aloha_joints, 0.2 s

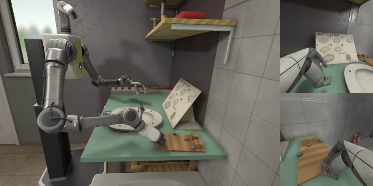R joints -4 40 -10 100 8 -46 91, 582 -491 804, 46 34 -82, 60 -80 0, 10, tips 15 31 133, 17 67 134, 7 48 73, -11 44 65. L joints 15 31 -38 113 23 -37 57, 601 58 901, 13 -69 -71, -96 10 -27, 21, tips 14 -26 134, 16 -77 135, 7 -47 80, -11 -43 71. Torso joints 780. Base. Camera 329 -1107 1281, 20 93 -30, 98 -21 2
[0.266, 0.545, -0.663, 1.972, 0.406, -0.649, 1.002, 0.20, 0.014, -0.026, 0.134, 0.016, -0.077, 0.135, 0.007, -0.047, 0.080, -0.011, -0.043, 0.071, -0.077, 0.692, -0.169, 1.750, 0.138, -0.811, 1.588, 0.10, 0.015, 0.031, 0.133, 0.017, 0.067, 0.134, 0.007, 0.048, 0.073, -0.011, 0.044, 0.065, 0.780, 0.000, 0.000, 0.000]

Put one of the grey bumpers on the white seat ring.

[0.266, 0.545, -0.664, 1.972, 0.406, -0.649, 1.002, 0.20, 0.014, -0.025, 0.134, 0.016, -0.077, 0.135, 0.007, -0.047, 0.080, -0.011, -0.043, 0.071, -0.077, 0.691, -0.169, 1.749, 0.136, -0.810, 1.588, 0.12, 0.014, 0.030, 0.133, 0.017, 0.070, 0.135, 0.007, 0.048, 0.073, -0.011, 0.045, 0.064, 0.780, 0.000, 0.000, 0.000]
